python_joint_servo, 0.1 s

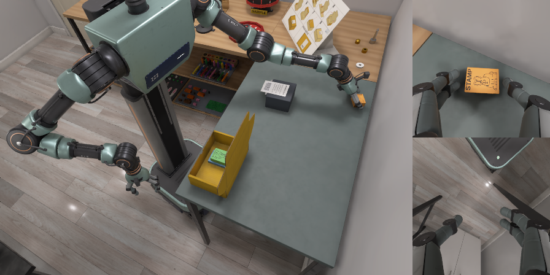R joints -53 51 137 23 -73 -14, 197 -339 793, 8 -7 -99, 62 78 0, 67, tips 0 -43 146, 12 41 147, -12 42 147. L joints 41 23 44 4 -54 113, 699 540 846, 48 33 -81, 57 -83 0, 77, tips 0 48 145, 12 -46 147, -12 -47 147. Torso joints 732. Base. Camera 766 -466 1764, -44 40 -81, 77 62 -11
right.servo_j([-0.922, 0.895, 2.389, 0.402, -1.271, -0.239])
right.gripper.move(0.067)
right.move_thumb(0.000, -0.043, 0.146)
right.move_index(0.012, 0.041, 0.147)
right.move_middle(-0.012, 0.042, 0.147)
left.servo_j([0.714, 0.405, 0.773, 0.071, -0.940, 1.964])
left.gripper.move(0.077)
left.move_thumb(0.000, 0.048, 0.145)
left.move_index(0.012, -0.046, 0.147)
left.move_middle(-0.012, -0.047, 0.147)
torso.move(0.732)
base.move(0.000, 0.000, 0.000)

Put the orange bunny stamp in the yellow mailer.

right.servo_j([-0.921, 0.892, 2.389, 0.401, -1.274, -0.242])
right.move_middle(-0.012, 0.041, 0.147)
left.servo_j([0.711, 0.406, 0.764, 0.081, -0.921, 1.957])
left.move_thumb(0.000, 0.049, 0.145)
left.move_index(0.012, -0.047, 0.147)
left.move_middle(-0.012, -0.046, 0.147)
